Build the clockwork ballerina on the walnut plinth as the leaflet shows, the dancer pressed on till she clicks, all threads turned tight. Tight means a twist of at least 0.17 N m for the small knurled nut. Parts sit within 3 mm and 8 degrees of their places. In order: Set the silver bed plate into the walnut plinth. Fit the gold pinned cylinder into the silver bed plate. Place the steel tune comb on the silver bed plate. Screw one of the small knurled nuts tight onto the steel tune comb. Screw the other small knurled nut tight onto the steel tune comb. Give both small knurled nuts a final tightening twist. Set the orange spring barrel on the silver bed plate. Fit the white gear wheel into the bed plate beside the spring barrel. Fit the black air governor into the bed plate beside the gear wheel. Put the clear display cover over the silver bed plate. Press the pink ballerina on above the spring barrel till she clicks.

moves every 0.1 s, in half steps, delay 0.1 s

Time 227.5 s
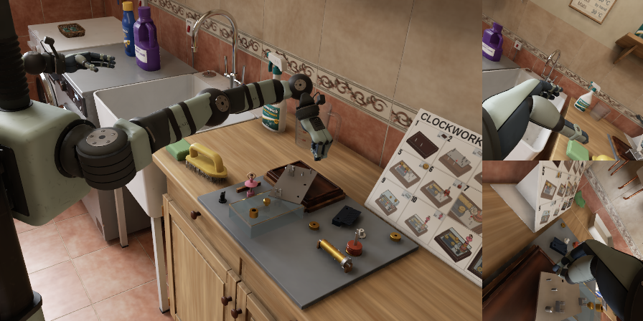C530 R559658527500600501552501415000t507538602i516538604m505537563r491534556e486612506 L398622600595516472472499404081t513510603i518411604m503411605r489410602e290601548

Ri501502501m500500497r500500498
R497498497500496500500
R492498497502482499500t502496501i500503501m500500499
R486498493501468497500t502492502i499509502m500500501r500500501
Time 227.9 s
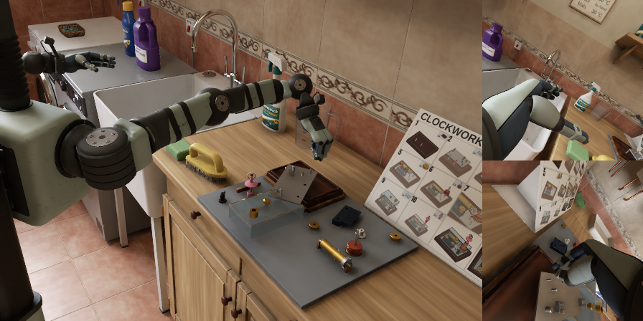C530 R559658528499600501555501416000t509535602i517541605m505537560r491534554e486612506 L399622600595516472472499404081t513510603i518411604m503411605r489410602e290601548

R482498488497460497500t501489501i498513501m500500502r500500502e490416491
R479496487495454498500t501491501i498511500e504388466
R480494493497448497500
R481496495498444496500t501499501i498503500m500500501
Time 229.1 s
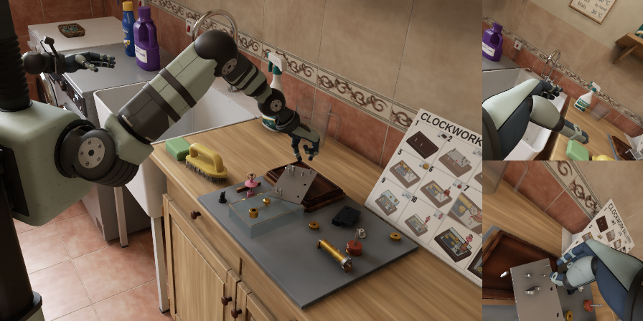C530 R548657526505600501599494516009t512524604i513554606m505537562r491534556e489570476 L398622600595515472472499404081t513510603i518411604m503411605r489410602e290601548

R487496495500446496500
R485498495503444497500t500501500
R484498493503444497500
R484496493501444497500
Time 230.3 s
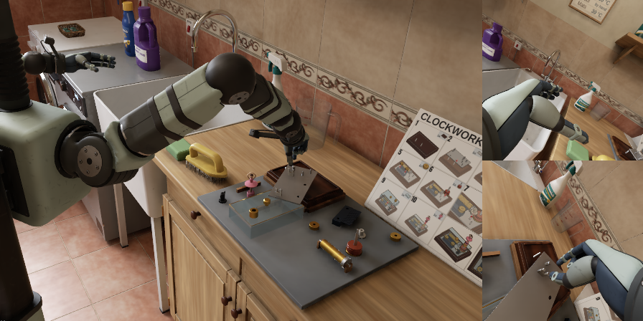C530 R540658524506599510543489590008t512525604i513554606m505537562r491534556e497572447 L399622600595516472472499404081t513510603i518411604m503411605r489410602e290601548

hold
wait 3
R500498500
hold
hold
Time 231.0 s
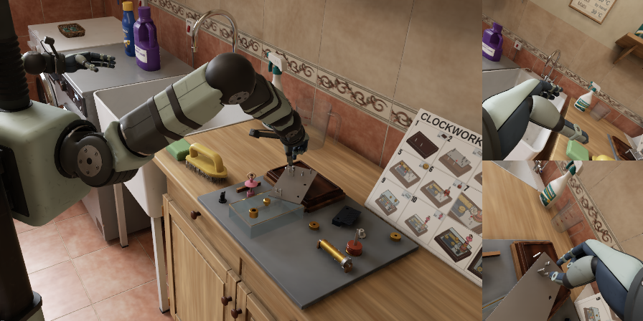C530 R540658524505599510543489590008t512525604i513554606m505537562r491534556e497572447 L399622600595516472472499404081t513510603i518411604m503411605r489410602e290601548

R497520499e510516504
R496538502498500501500e517524510
R498540501
R501528502
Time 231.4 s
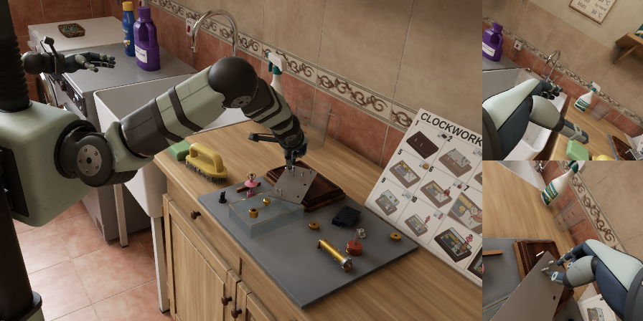C530 R540662525505599509543489590008t512525604i513554606m505537562r491534556e499575448 L398622600595516472472499404081t513510603i518411604m503411605r489410602e290601548

R499516498
hold
hold
hold
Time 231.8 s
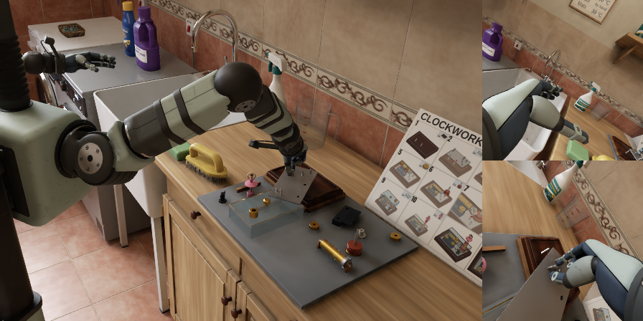C530 R540666525505599509543490590008t512525604i513554606m505537562r491534556e500577449 L399622600595516472472499404081t513510603i518411604m503411605r489410602e290601548

hold
Rt500501500i500497500
Rt500504500i500493500
hold
Rt500504500i501493499
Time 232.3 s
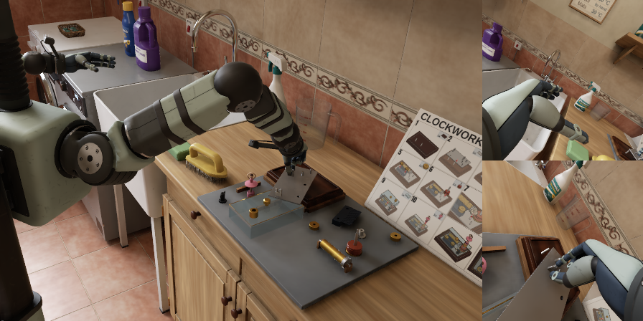C530 R540666525505599509543490590004t512527604i513550606m505537562r491534556e500577449 L399622600595516472472499404081t513510603i518411604m503411605r489410602e290601548

Rt500504500i501494499
Rt500504500i501495499
Rt500504500
Rt501504498i501495498
Rt502514494i503485493m500500498r500500498
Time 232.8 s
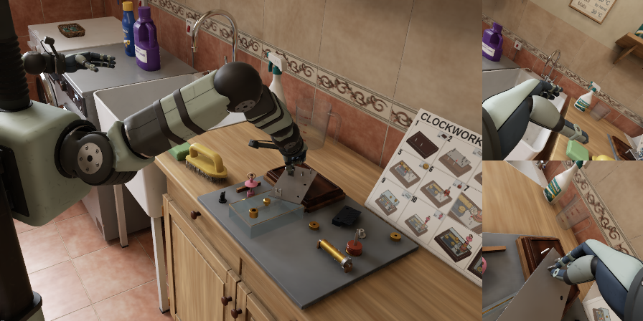C530 R540666525505599509543490590000t513531605i514544606m505537562r491534556e500577449 L399622600595516472472499404081t513510603i518411604m503411605r489410602e290601548

Rt503523489i505477488m500500497
Rt503526487i506475486r500500497
Rt502522490i504479488m500500497
Rt501513495i503487494m500500497r500500498
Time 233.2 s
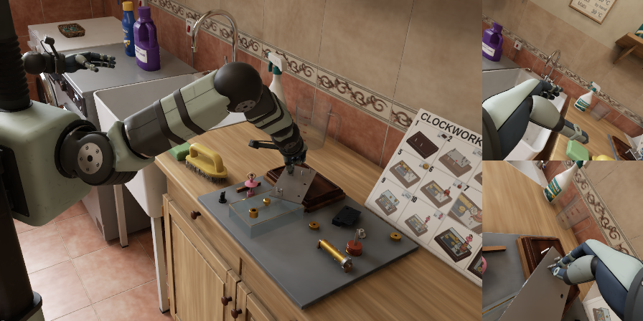C530 R540666525505599509543490590000t514533603i514541604m505537560r491534554e500577449 L399622600595516472472499404081t513510603i518411604m503411605r489410602e290601548

Rt500511496i502490495r500500498
Rm500500497r500500498
Ri502489495r500500498
Rm500500498r500500498
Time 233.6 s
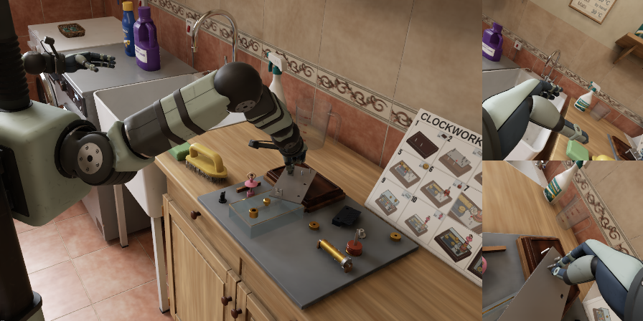C530 R540666525505599509543490590000t514533604i515541604m505537557r491534551e500577449 L399622600595516472472499404081t513510603i518411604m503411605r489410602e290601548

Rt500512496m500500498r500501498
Rm500500498r500501498
Rr500501498
Ri500488495m500501498
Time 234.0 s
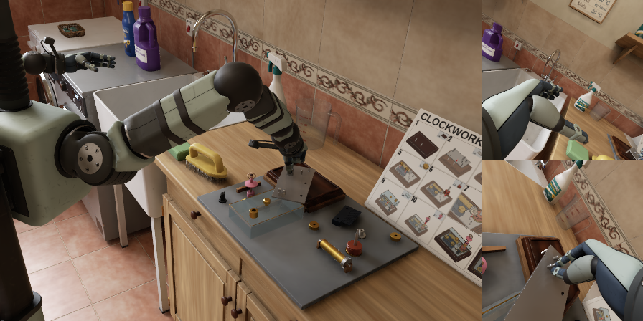C530 R540666525505599509543490590000t514533604i516541605m505537554r491535549e500577449 L399622600595516472472499404081t513510603i518411604m503411605r489410602e290601548

Rt500512495r500501499
hold
Ri499488494
Rt500513495
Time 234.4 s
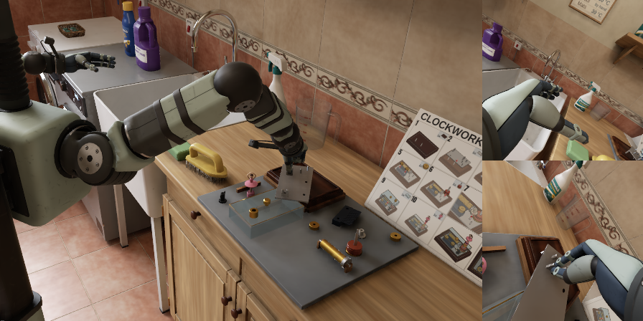C530 R540666525505599509543490590000t515533604i518541605m505538552r491536547e500577449 L399622600595516472472499404081t513510603i518411604m503411605r489410602e290601548

hold
R499498498
R499492498498500501500
R499482498496500502500
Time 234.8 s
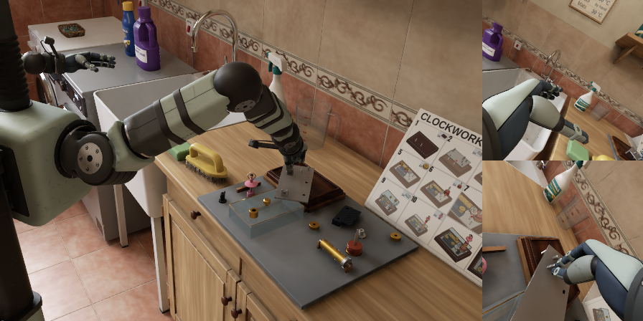C530 R540666525505599509543490590000t513533604i516541605m505538552r491536547e500577449 L399622600595516472472499404081t513510603i518411604m503411605r489410602e290601548

R500476500495500504500
R498476501491500506500
R498476501491500506500t501514494i501486493
R498478501491500506500t502518493i502483492
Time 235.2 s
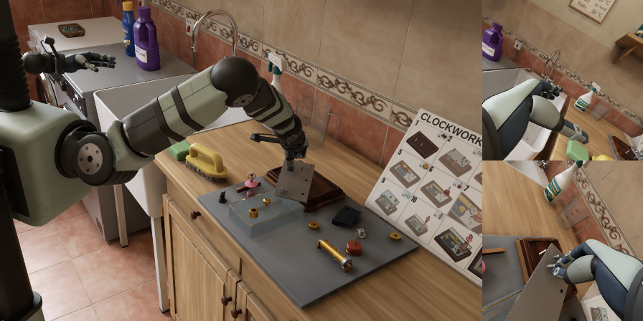C530 R540663525502600505543495590000t513533604i516541605m505538552r491536547e499574451 L399622600595516472472499404081t513510603i518411604m503411605r489410602e290601548

R499480498493500505500t502520491i502480490
R499480498493500505500t503523489i504478487
Rt504525487i505475485
Rt504528485i505473482
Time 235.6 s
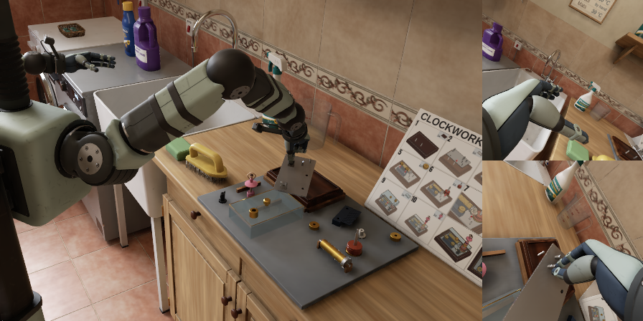C530 R540659525498600500543501590000t513533604i515541605m505538552r491536547e497572453 L399622600595516472472499404081t513510603i518411604m503411605r489410602e290601548

Ri506473483
hold
hold
Rt504528485 B504499497
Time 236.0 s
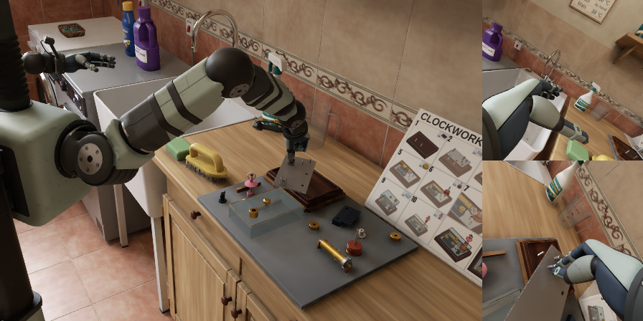C530 R540658525498600499543502590000t513534604i515541605m505538552r491536547e497571453 L399622600595516472472499404081t513510603i518411604m503411605r489410602e290601548

B513495489
B523490481
Ri506472482 B526488479
B521491483
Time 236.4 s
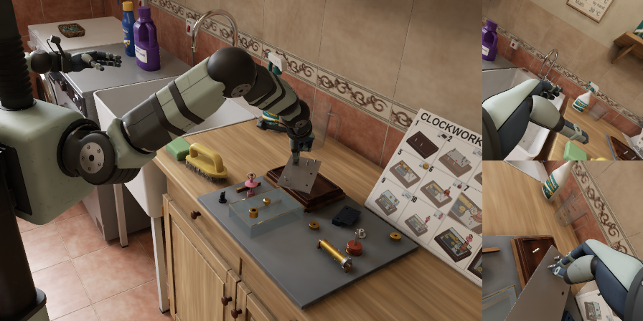C530 R545657523498600499546501589000t512534604i514541605m505538552r491536547e501572454 L405621603594515469469499405081t513510603i518411604m503411605r489410602e297601554

hold
hold
hold
hold
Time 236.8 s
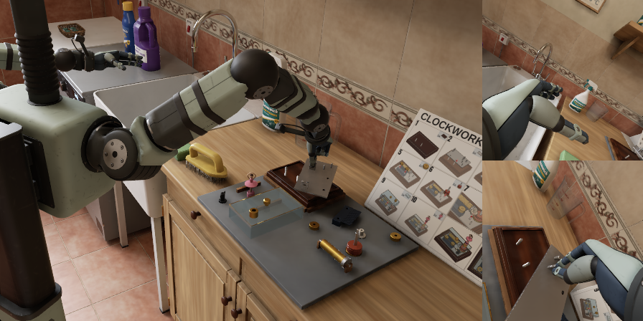C530 R554659523497600499548502587000t512534604i515541605m505538552r491536547e505571453 L417622606593516466466499406081t513510603i518411604m503411605r489410602e304602560

hold
hold
hold
hold
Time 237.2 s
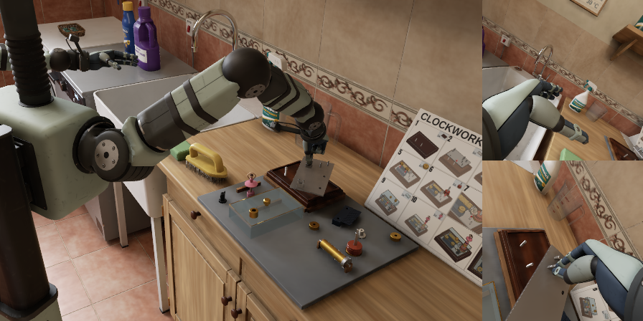C530 R552659523498600499548502588000t512534604i515541605m505538552r491536547e505572454 L416622606593516466466499406081t513510603i518411604m503411605r489410602e304601560

hold
hold
R500498500500508500500
R503498501500516500500
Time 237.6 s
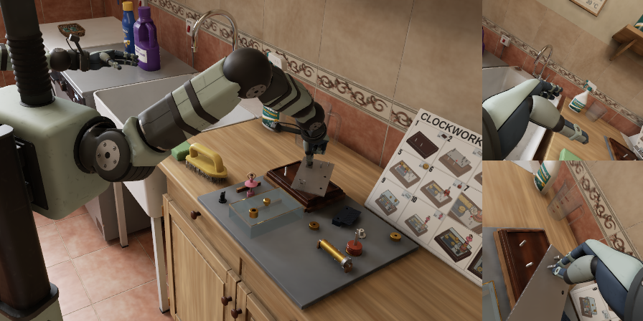C530 R552658522498600499548502588000t512534604i515541605m505538552r491536547e505571453 L415622606593515467466499406081t513510603i518411604m503411605r489410602e304601560

R501496502497520499500
R501494502497522499500
R501494502499528498500
R503496503500534500500
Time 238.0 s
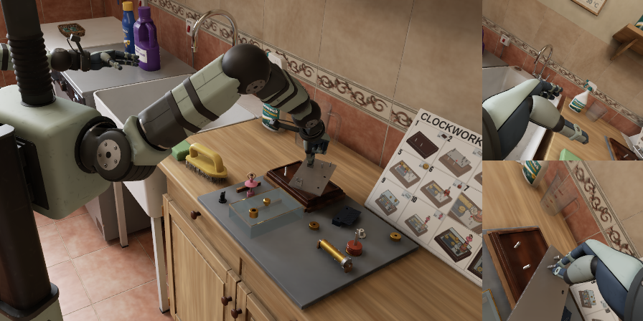C530 R553658523498600498560502580000t512534604i515541605m505538552r491536547e504570455 L416622606593516466466499406081t513510603i518411604m503411605r489410602e304601560

R506496504500536500500
R507496506497536499500
R506496504497538499500
R506494504498538501500
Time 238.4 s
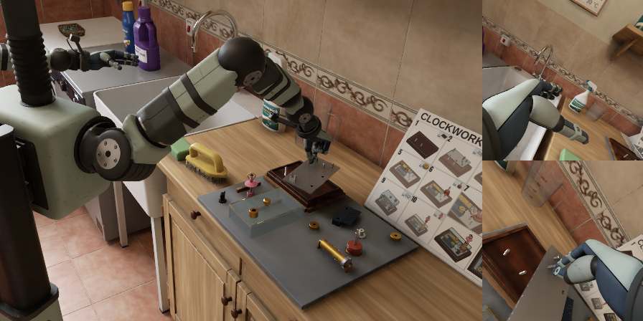C530 R554658524498600498578503562000t512534604i515541605m505538552r491536547e502568461 L416622606593516467466499406081t513510603i518411604m503411605r489410602e304601560

R506496504498538501500
R507496506498536501500
R507498506498536501500
R506498504497538499500
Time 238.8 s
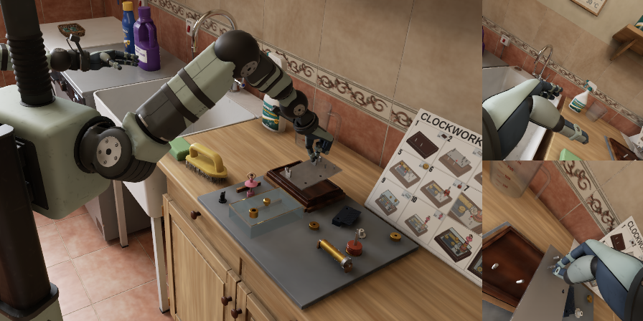C530 R556657526497600498592503538000t512534604i515541605m505538552r491536547e499568470 L415622606593516466466499406081t513510603i518411604m503411605r489410602e304601560

R506496504499538498500
R506496504500536500500
R505498502498536501500
R505498502498536501500
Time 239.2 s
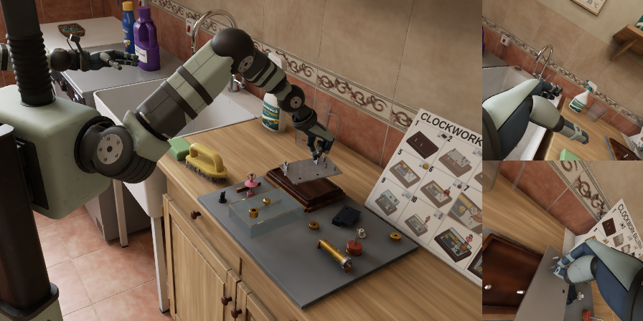C530 R557657527497600498599503511000t511535603i515541605m505538552r491536547e497569479 L415622606593516467466499406081t513510603i518411604m503411605r489410602e304601560

R503498503498536501500
R503498501498538501500
R504500498499538503500
R501500497499536503500
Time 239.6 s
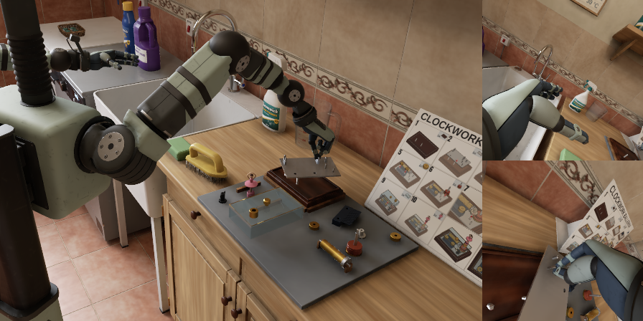C530 R558657528496600497599504484000t511535603i515541605m505538552r491536547e495573488 L415622606593516467466499406081t513510603i518411604m503411605r489410602e304601560

R499500498498536501500
R499500498498538501500
R499502498499538503500
R500504496499536503500
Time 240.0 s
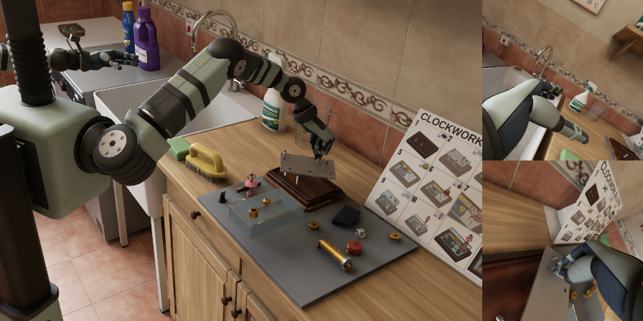C530 R559657528494600498590504457000t511535603i515541605m505538552r491536547e494580496 L415622606593516466466499406081t513510603i518411604m503411605r489410602e304601560

R500506496498536501500
R500506496498536501500
R498506496501538502500
R498506494501538502500
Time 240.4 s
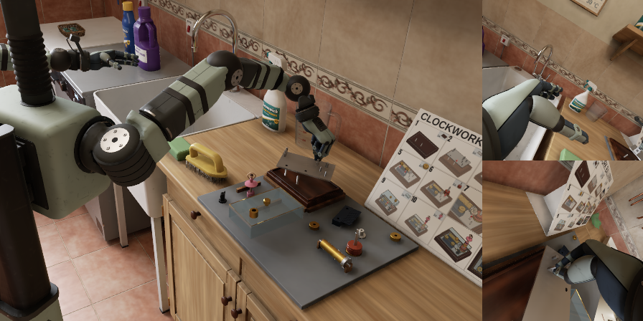C530 R559659528493600499575505434000t511535603i515540605m505538552r491536547e492590505 L415622606593516467466499406081t513510603i518411604m503411605r489410602e304601560

R498506496501536502500
R497506497501534502500
R497504497499530503500
R498502494499524503500
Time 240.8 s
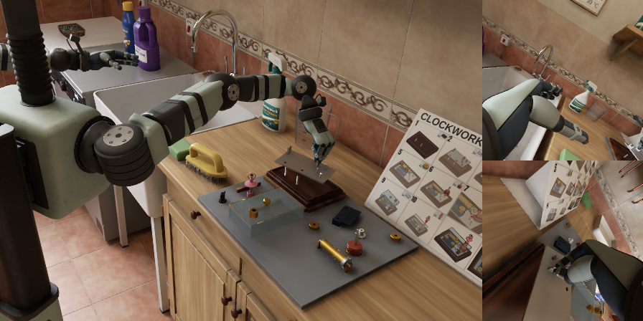C530 R559660528492600502555506416000t510535603i515540605m505538552r491536547e491605511 L415622606593516466466499406081t513510603i518411604m503411605r489410602e304601560

R498500494501520502500
R497500493501518502500
R498500494501512502500
hold
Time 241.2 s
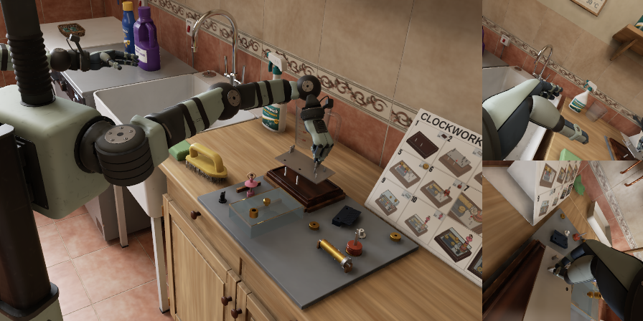C530 R559661528491600502540506409000t510535603i515540605m505538552r491536547e492611511 L415622606593515466466499406081t513510603i518411604m503411605r489410602e304601560

hold
R498496494
hold
hold
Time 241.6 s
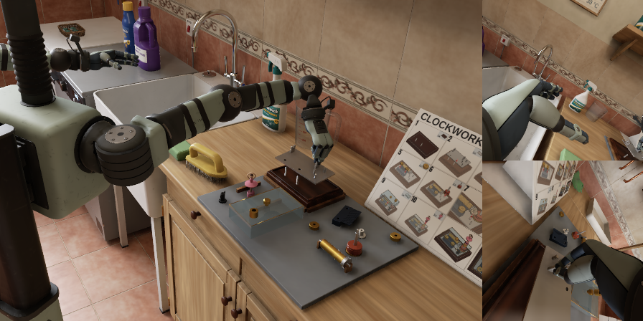C530 R559661528491600503538506408000t510535603i515540605m505538552r491536547e493611510 L415622606593515466466499406081t513510603i518411604m503411605r489410602e304601560

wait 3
R496498495
hold
R498498494
hold
hold
R496502495498506496500
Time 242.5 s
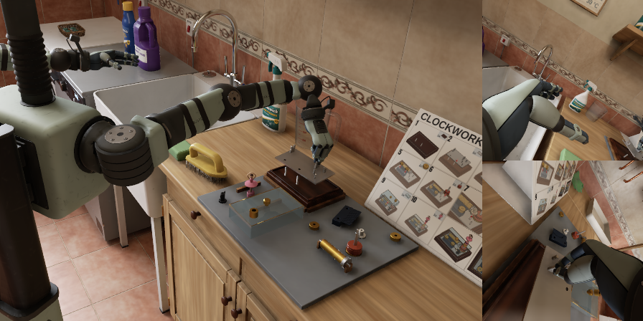C530 R559661528491600503538506408000t510535603i515540605m505538552r491536547e493611510 L415622606593515466466499406081t513510603i518411604m503411605r489410602e304601560

R496504495497514493500
R497504497497516493500
R497504497495516493500
R498504494495516493500
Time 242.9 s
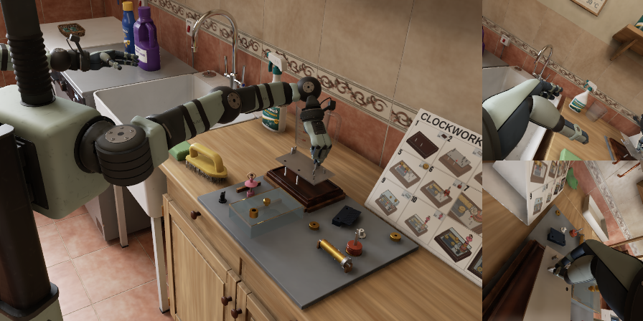C530 R559662528495600501531503405000t510535603i515540605m505538552r491536547e493613510 L415622606593515466466499406081t513510603i518411604m503411605r489410602e304601560

R498504494497516493500
R498506494498512494500
R496508495498506496500
R498506494
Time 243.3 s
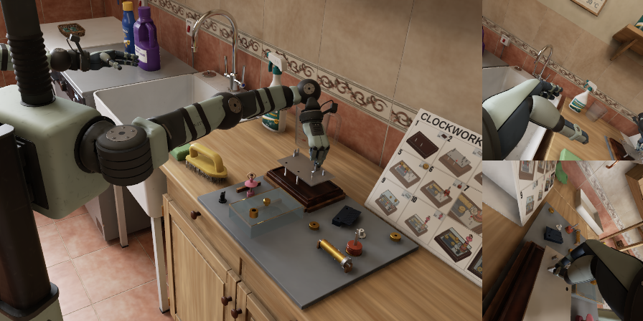C530 R559664528500600498521498402000t510535603i515540605m505538552r491536547e493617510 L415622606593516466466499406081t513510603i518411604m503411605r489410602e304601560

hold
hold
hold
hold
R497504497
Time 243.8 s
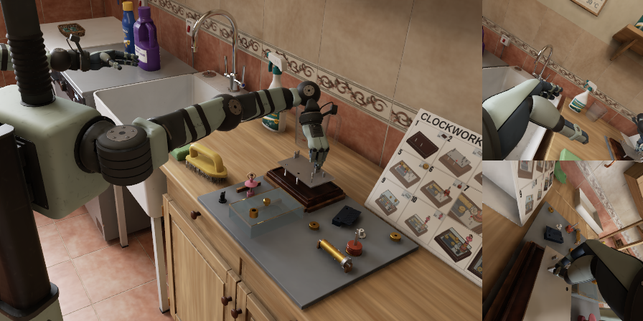C530 R559665528501600498520498402000t510535603i515540605m505538552r491536547e493617510 L415622606593515466466499406081t513510603i518411604m503411605r489410602e304601560

R497508497
R498510496
R498508496e503502501
R496506495e498500501
